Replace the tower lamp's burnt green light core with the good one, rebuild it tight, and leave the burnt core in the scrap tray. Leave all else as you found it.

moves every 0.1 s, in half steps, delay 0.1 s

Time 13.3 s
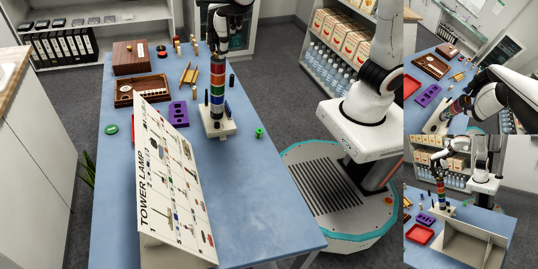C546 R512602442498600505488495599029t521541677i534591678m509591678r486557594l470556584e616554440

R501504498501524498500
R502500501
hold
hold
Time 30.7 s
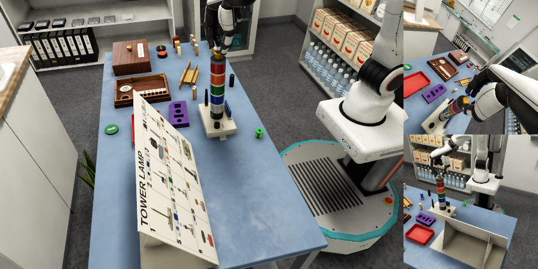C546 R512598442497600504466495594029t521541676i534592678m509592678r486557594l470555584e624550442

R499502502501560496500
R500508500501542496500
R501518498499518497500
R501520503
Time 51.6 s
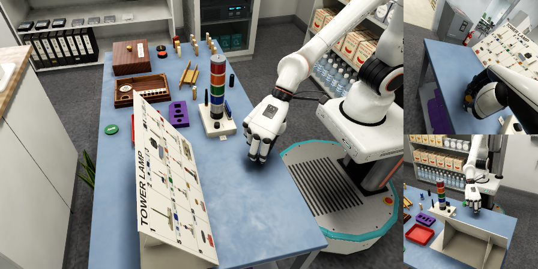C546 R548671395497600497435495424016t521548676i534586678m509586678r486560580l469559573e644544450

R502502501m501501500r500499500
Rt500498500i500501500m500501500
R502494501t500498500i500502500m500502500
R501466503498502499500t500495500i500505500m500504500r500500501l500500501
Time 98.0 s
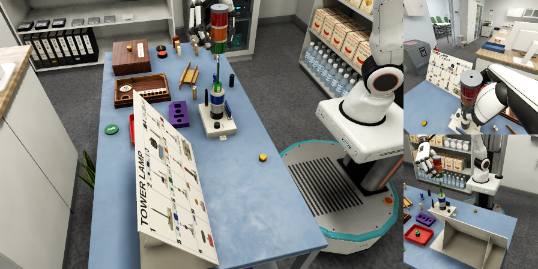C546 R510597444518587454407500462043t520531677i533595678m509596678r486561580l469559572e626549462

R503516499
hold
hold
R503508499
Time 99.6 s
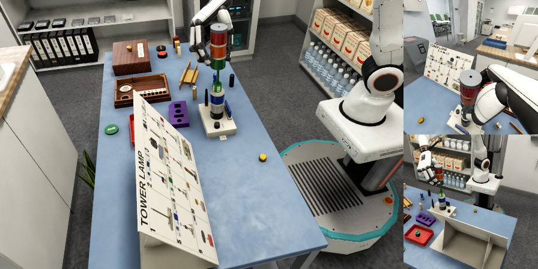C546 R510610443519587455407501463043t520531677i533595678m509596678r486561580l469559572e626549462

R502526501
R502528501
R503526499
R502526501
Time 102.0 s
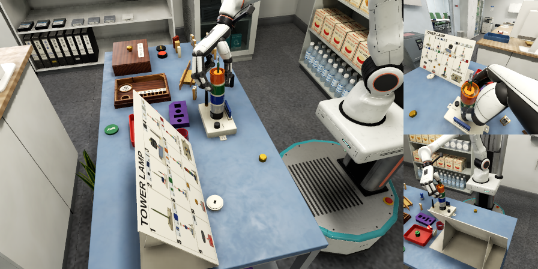C546 R510634443519587455407500463043t521531676i533595678m509596678r486561580l469559572e622551463

Rt500505500i500498500m500498500
Rt501500500i500500501m500499500
Rt500499500i500501500m500501500
R501498498t500499500i500502500m500502500
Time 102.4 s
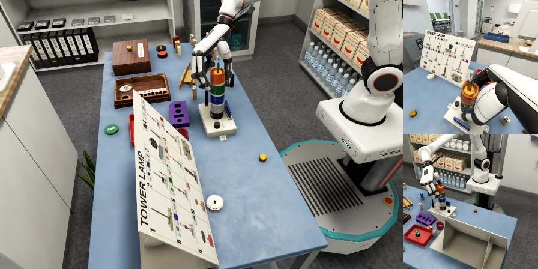C546 R510634443518587455407500463045t521530677i534596678m509596678r486561580l469559572e622551463

Rt500498500i500502500m500503500
R501496504t500497500i500503500m500503500
R492494527t500492500i500510500m500511500r500497504l501498503
R482490549i500511500m500511500r500496505l500498504
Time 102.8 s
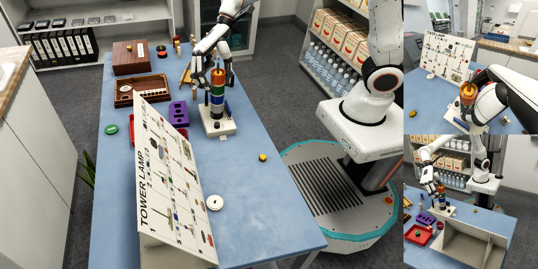C546 R509633445519587455407500463054t521526677i534601678m509602678r486560580l469559573e621551463

R479476558503504499500t500497500i500509500r500498509l501497508
R483456553504510499500r500499506l500499505
R492430533508518503500
R503408514511524504500r500500503l501500502
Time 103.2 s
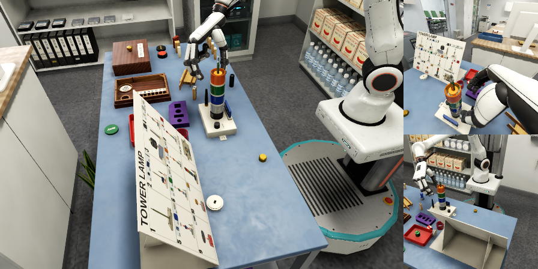C546 R505625456515588456405502470066t521523677i534610678m509610678r486557589l469556580e621552465

R509396503511528504500r500500503l501500502
R508398501511530504500r500500503l501500502
R506398500512528502500r500500503l500500502
R506402500512526502500
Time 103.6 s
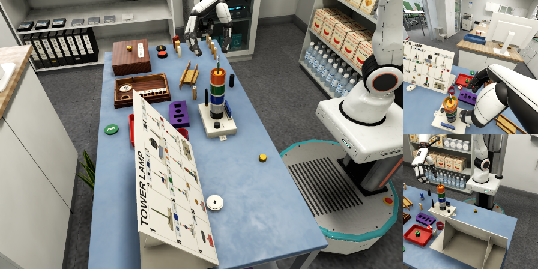C546 R506603457505592461400501491066t521523677i534610678m509610678r486557592l470556583e634547460

R506418502511522504500l500499502
R506440500508516503500l501499501
R504468499504508501500
hold
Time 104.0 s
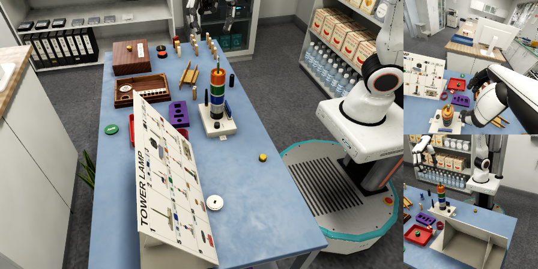C546 R507590458498594466400500505066t521523677i534610678m509610678r486557594l470555584e640545457

hold
hold
R502498501
B501504500
B504514500
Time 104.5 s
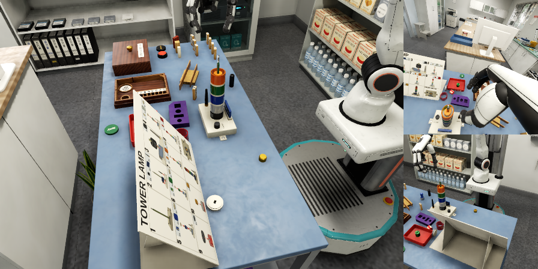C546 R507590458498594466400500504066t521523677i534610678m509610678r486557594l470555584e640545457

B509527500
B513540500
B516549501
B518555501
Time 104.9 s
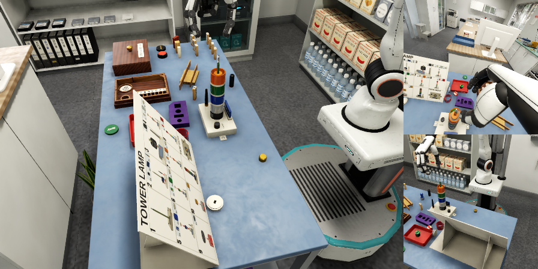C546 R506590444498594466400500504066t521523677i534610678m509610678r486557594l470555584e639545440

B518555500
B517552500
R502498501 B514543501
B511532500
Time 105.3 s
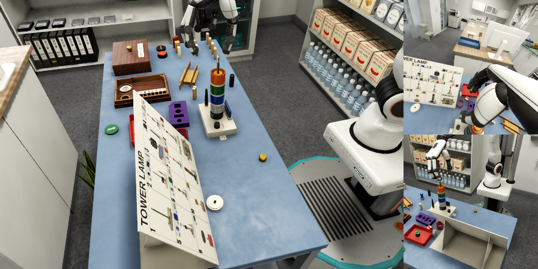C546 R504590418498594466400500504066t521523677i534610678m509610678r486557594l470555584e637545417

B507519500
hold
hold
hold
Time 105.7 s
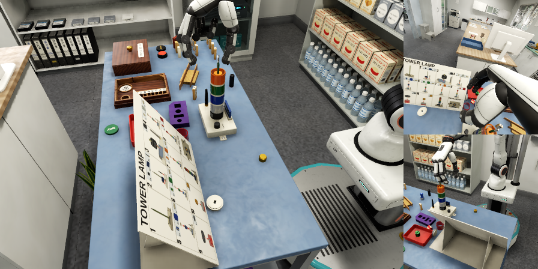C546 R503590411498594466400500504066t521523677i534610678m509610678r486557594l470555584e637545412

hold
R506522479503512499500t500502500i500498500m500498500
R511546459506526496500t500504500m500498500
R516560444510532495500t500502500
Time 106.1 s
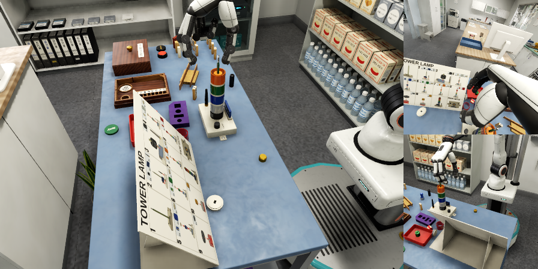C546 R504592410498594466400500507065t521523677i534610678m509610678r486557594l470555584e638545411

R515564442510534495500
R513564441510536495500
R513566441510536495500
R513566441510534495500
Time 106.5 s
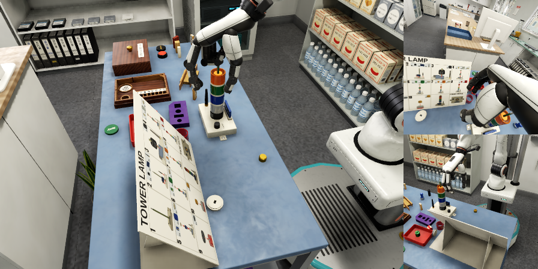C546 R506608397494596474407504537061t521525677i534608678m509608678r486557594l470555584e646544407

R513564441510534495500
R513564441510534495500
R513566441508536495500
R512570443509536493500
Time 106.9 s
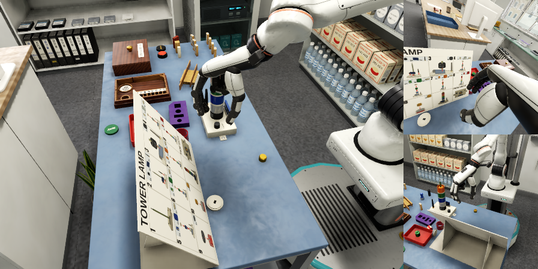C546 R509621386492598482418504557061t521525677i534608678m509608678r486557594l470555584e643544405

R510570442509534493500
R511568440509534493500
R512568443506534494500
R512568443506534494500
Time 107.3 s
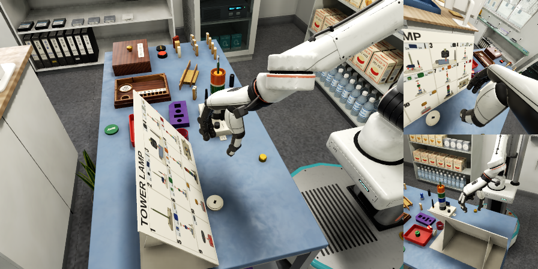C546 R511636374493599491437503578061t521525677i534608678m509608678r486557594l470555584e631547398

R510568444507536492500
R510570444509536493500
R511568447509534493500
R511560451506530494500
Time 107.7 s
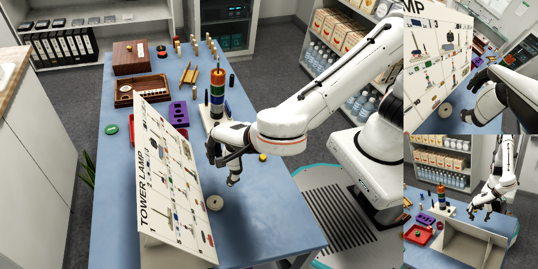C546 R513651361496600499461499592061t521525677i534608678m509608678r486557594l470555584e616554385

R508548460504524495500
R506526479501512496500
R501506496
hold
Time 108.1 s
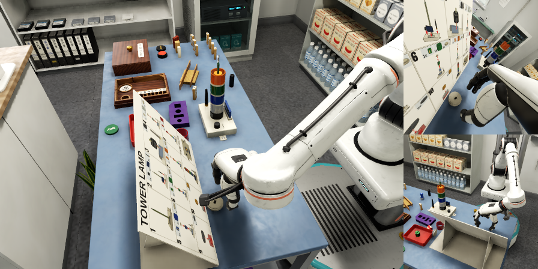C546 R515662353499600504478496598061t521525677i534608678m509608678r486557594l470555584e607564375

R501498503498500499500
hold
R499502502i500499500m500499500
R485518499t500501500
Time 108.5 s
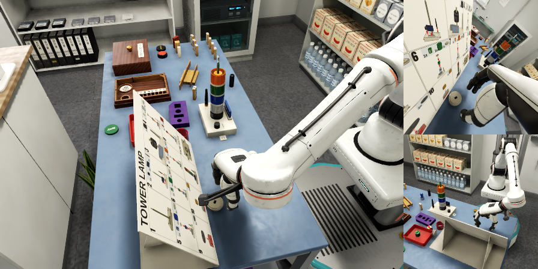C546 R515662353500600503478497598061t521525677i534608678m509608678r486557594l470555584e606564375

R472536496
R470540495497500501500
R475532497497500501500
R485524499
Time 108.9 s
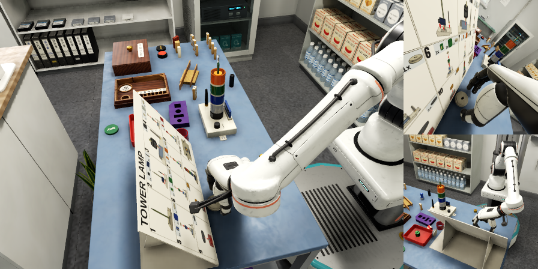C546 R510668352500600503478497598060t521526677i534607678m509607678r486557594l470555584e602568373

R494518500
hold
R501504503
Rt501499500
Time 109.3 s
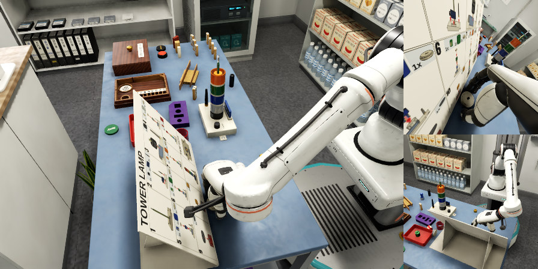C546 R507672351500600502478498598059t520526677i534607678m509607678r486557594l470555584e600570372

hold
R501502503t501502500i500497500m500497500
Rt501504500i500494500m500494500
hold
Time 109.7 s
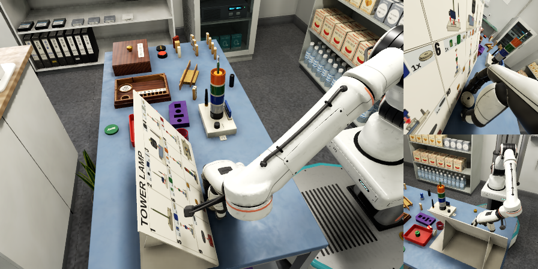C546 R507672351500600502478498598058t520526676i534606678m509605678r486557594l470555584e600570372

Rt501505500i500494500m500494500
Ri500494500m500494500
Rt501505500i500494500m500494500
R501502503t501505500i500494500m500494500
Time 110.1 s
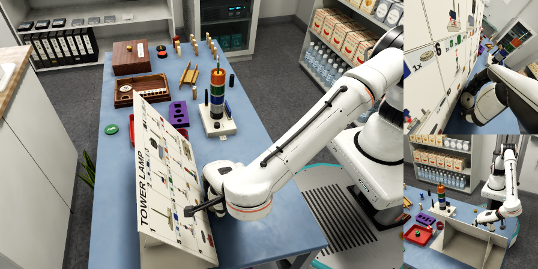C546 R507672351499600501478498598047t520529677i534598678m509597678r486557594l470555584e600571372

Rt501505500i500494500m500494500
Rt501501500i500494500m500498500
Rt502505499i500499499m500499499
R503502503t502509499i499498499m500498498r500500497l500501498
Ri499499499r500500496l501500496
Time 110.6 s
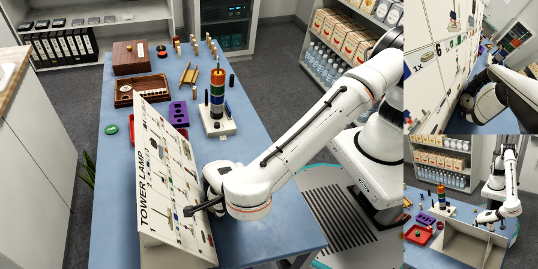C546 R507672351499600502478498598042t520529677i534593679m509593678r486557594l470555584e599571372

R503500503i500496499m500497499r500500496l501500496
R503496503i500496499r500500496l500501496
R503490503r500501496l500501497
R506482502t500507499
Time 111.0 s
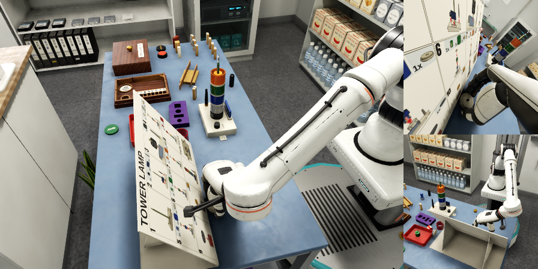C546 R507671351500600502478498598039t521532677i534593678m509593678r486557588l470556579e600570372

R511476504t500507499i499496500m500496500r499501497l500501498
R517472506m500494499r499501498
R519472507t501505499i500497499m500496499r499501497l500501498
R519474505t500499501i501499501m500499501r500499509l501498508
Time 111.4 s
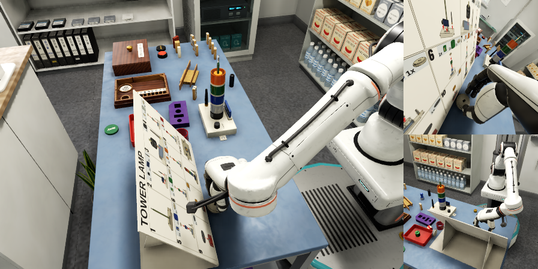C546 R510666352499600502478498598028t521539676i533589678m509588677r486558585l469558577e603567374

R515482505t500502501i501497501m500497501
R508490503t500502501m500497501
Rt500505500i500494500m500495500
Rt500505500i500493500m500495500
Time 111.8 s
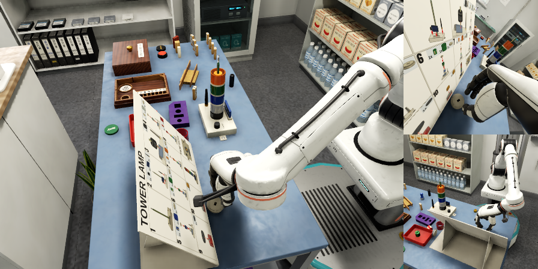C546 R512664352499600502478498598023t522541677i534586679m509586678r486557594l470555584e605565375

Rt500505500i500493500m500495500
Rt500505500i500493499m500495500
Rt500505500i500493499m500495500
Rt500505500m500494500
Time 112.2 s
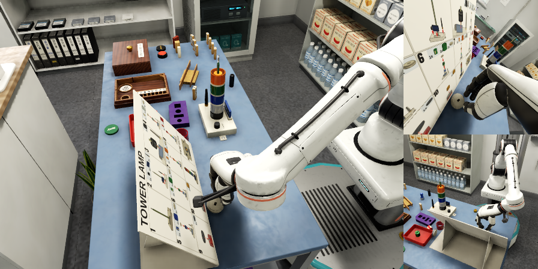C546 R512664352499600502478498598010t522547677i534578678m509580678r486557594l470555585e605565374

Rt500505500
Rt499501500i499508500m500505500
Rt499494500i500515501m500513500
Rt500488500i500519501m500518500
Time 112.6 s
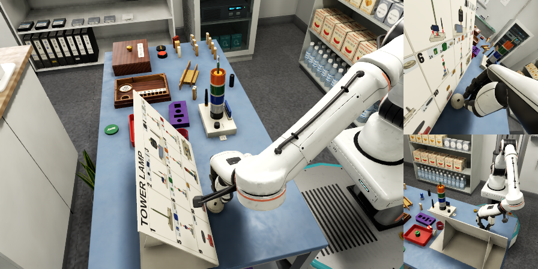C546 R512664352500600502478498598004t521552677i534577678m509578678r486557594l470555585e605565374

Rt500484500i500518500m500518500
Rt500483500i500517500m500517500
Rt500485500i500514500m500514500
Rt500491500i500508500m500508500
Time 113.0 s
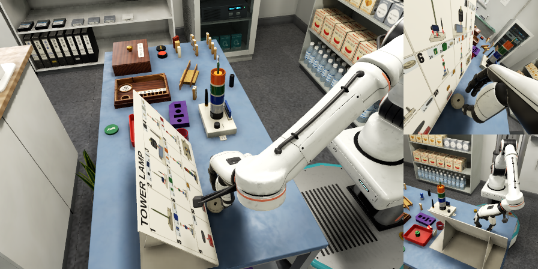C546 R512664352500600502478498598041t521536677i534598678m509598678r486557594l470555585e605565374

hold
hold
hold
hold
R492512497
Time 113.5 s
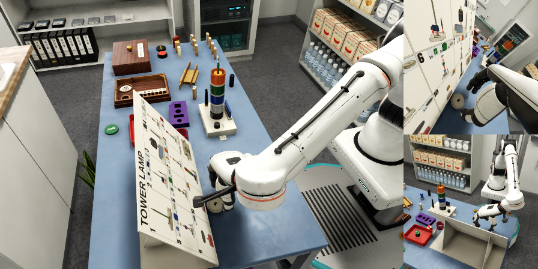C546 R512664352500600502478498598058t521527677i534606678m509606678r486557594l470555585e605565374

R484528492
R482532491
R485524495
R490518498
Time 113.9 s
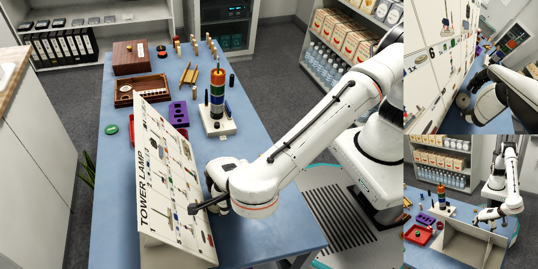C546 R509669351500600503478497598058t521527677i534606678m509606678r486557594l470555585e600570372

R496516501
hold
hold
Rt501503500i500497500m500497500
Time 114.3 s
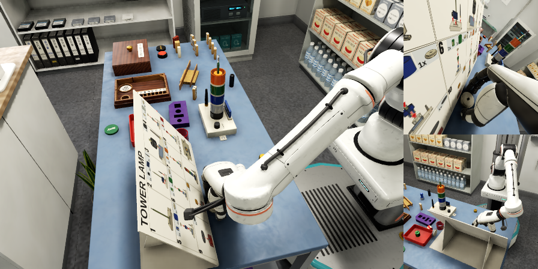C546 R508672350500600502478498598057t521527677i534606678m509606678r486557594l470555585e599571371

Rt501506500i500494500m500495500
R501500503m500495500
Rt500505500i500494500m500495500
Rt500504500i500494500m500495500
